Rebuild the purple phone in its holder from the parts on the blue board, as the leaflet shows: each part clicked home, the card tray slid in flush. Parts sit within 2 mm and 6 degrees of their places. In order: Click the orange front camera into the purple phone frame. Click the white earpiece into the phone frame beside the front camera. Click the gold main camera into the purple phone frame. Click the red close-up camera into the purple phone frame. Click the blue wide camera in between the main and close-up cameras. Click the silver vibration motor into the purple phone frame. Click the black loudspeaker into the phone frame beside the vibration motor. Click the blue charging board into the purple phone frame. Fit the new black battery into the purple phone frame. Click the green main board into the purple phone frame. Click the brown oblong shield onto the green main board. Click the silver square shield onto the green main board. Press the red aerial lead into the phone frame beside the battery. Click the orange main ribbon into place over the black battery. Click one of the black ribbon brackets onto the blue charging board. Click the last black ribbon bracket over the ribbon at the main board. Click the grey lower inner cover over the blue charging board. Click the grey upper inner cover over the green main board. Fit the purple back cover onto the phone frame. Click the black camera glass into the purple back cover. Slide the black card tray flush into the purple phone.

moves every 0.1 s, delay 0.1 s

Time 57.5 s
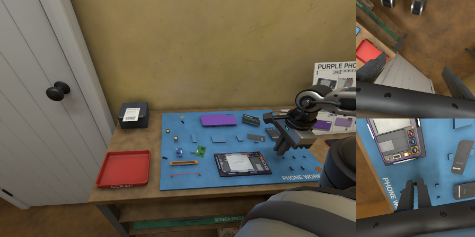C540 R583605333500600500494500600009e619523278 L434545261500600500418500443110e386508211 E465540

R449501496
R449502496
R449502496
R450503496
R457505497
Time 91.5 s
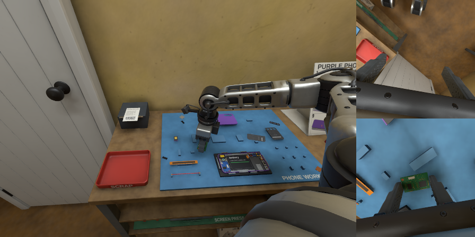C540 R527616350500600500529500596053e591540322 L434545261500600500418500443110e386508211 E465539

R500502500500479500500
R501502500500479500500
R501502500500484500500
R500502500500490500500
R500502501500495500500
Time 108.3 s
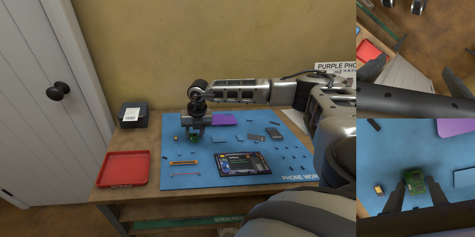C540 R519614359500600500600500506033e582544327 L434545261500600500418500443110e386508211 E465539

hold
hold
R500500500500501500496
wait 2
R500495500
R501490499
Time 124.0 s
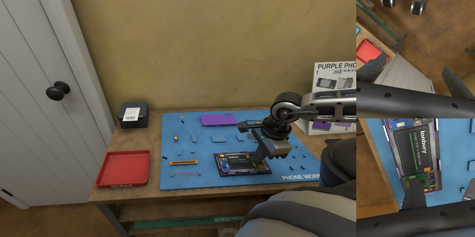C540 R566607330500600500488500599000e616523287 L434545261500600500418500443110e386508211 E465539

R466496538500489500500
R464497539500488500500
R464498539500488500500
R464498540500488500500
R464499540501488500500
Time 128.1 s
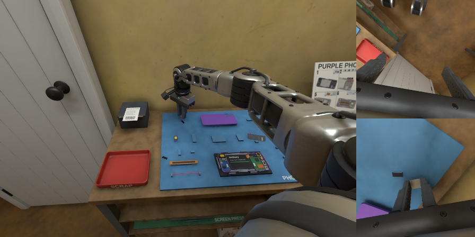C540 R507612394500600500429500570019e549546336 L434545261500600500418500443110e386508211 E465540

R515485485500496500500
R525489476500492500500
R531492469500489500500
R534494465499488500500
R535495464499488500500
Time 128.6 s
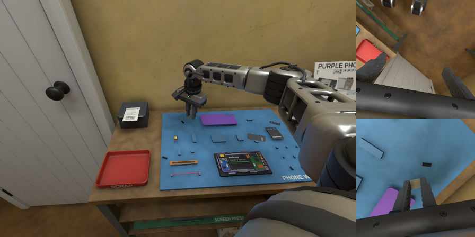C540 R521606380500600501418500558019e573542332 L434545261500600500418500443110e386508211 E465539

R536497464499488500500
R536498464499487500500
R536499464499487500500
R535499464499488500500
R535500464499488500500
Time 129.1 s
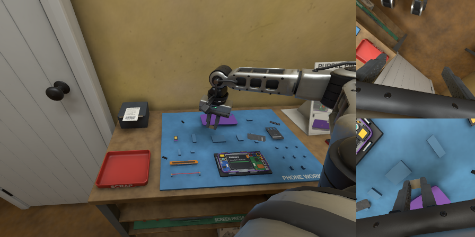C540 R542605358500600501406500535019e597536318 L434545261500600500418500443110e386508211 E465539

R536501464499488500500
R536502464499488500500
R535502464500487500500
R535502464500487500500e523483460
R534503465499488500500e519484460
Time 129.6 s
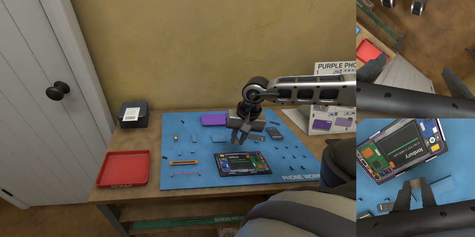C540 R562606338500600500401500511019e613527297 L434545261500600500418500443110e386508211 E465539

R529505471500488500500e513485466
R523506477500489499500e509490473
R515506485499492500500e505495483
R508505493499495500500e502496493
R504503497
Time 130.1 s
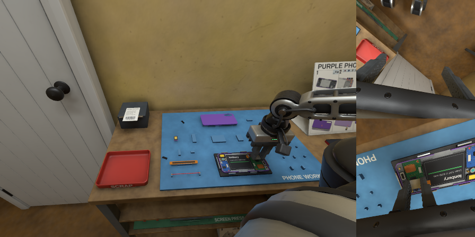C540 R571609329500600500400500496019e617522284 L434545261500600500418500443110e386508211 E465539

R501501499500499500500
hold
hold
R500502501500499499500
R500505500500498499500
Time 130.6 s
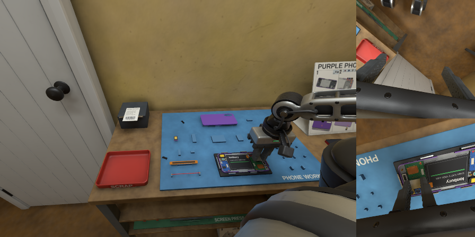C540 R571610329501600500400501494019e617522284 L434545261500600500418500443110e386508211 E465539

R500505500
R500503500
hold
R500501500500500500506
hold
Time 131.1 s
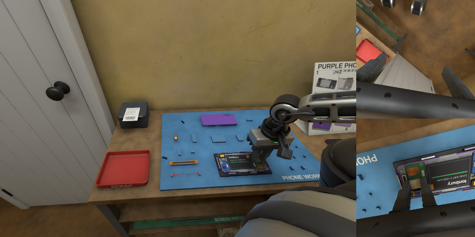C540 R571611329501600500400501493025e617522285 L434545261500600500418500443110e386508211 E465539

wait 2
R500499500
R500497500
R500495500
hold
R499499501
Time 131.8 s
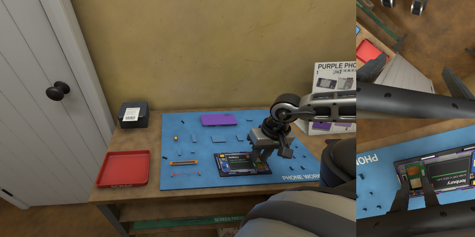C540 R571610329501600500400501493025e617522284 L434545261500600500418500443110e386508211 E465539

R499500501500500501475
R500500500
R501500500500500500500
R500500500
hold
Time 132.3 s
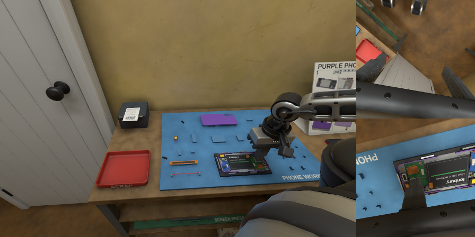C540 R571610329500600500400500493000e617522284 L434545261500600500418500443110e386508211 E465539

R500503500
R500505500
R500506499
R500505499
R501506499
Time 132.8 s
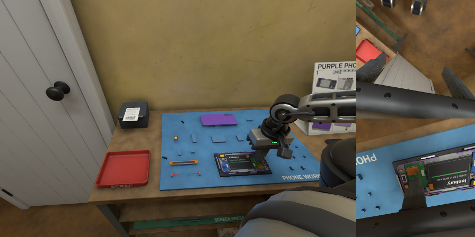C540 R571611330500600501400500493000e617522285 L434545261500600500418500443110e386508211 E465539

R501508499
R501508499
hold
hold
R501501499
R499494498
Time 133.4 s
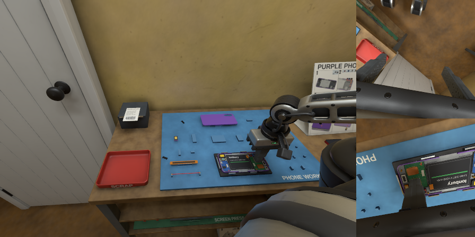C540 R571611329500600500400500493000e617522285 L434545261500600500418500443110e386508211 E465539

R492489497500504500500
R483488496500509500500
R471491495500517500500
R462494494500525500512
R456495492500529500500
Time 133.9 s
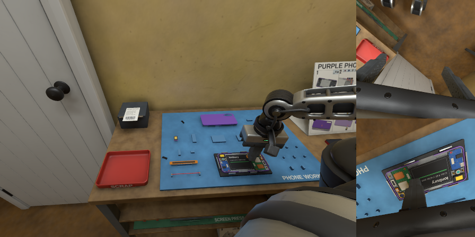C540 R559606327500600500402500518000e615524290 L434545261500600500418500443110e386508211 E465539

R453497491500531500500
R453499491500532500500
R453499492500532500500
R453500491500532501500
R453502491500532501500
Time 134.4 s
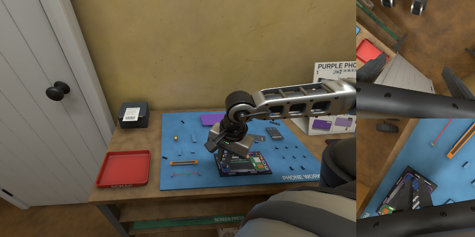C540 R531605321500600500433500574012e603535312 L434545261500600500418500443110e386508211 E465539

R453504491500532500500e460517538
R455505492500532500500
R461505493500531500500
R470507494500528501500
R481507496500521501500
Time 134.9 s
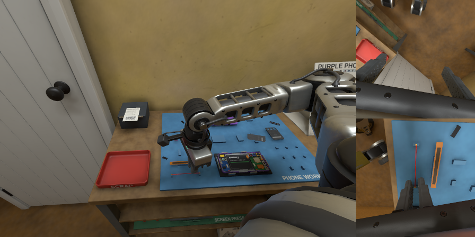C540 R511608318501600500479500598012e582544328 L434545261500600500418500443110e386508211 E465539

R491506498500513501500
R497504499
R499502500500501500500
hold
hold
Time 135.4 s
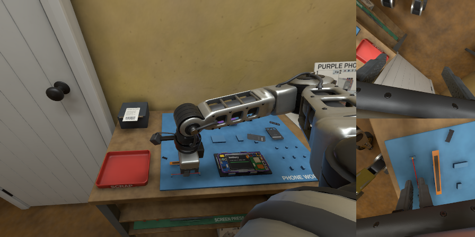C540 R508610317500600500490500600012e579545329 L434545261500600500418500443110e386508211 E465539

R501505501500502500500
R502509502500504500500
R501509502500503500500
R500506501
R500504500
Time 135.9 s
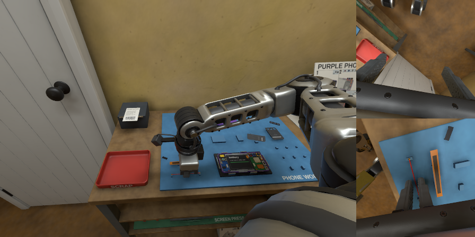C540 R509614318500600500494500600012e579547328 L434545261500600500418500443110e386508211 E465539

R500503500
hold
hold
R500500500500500500497
hold
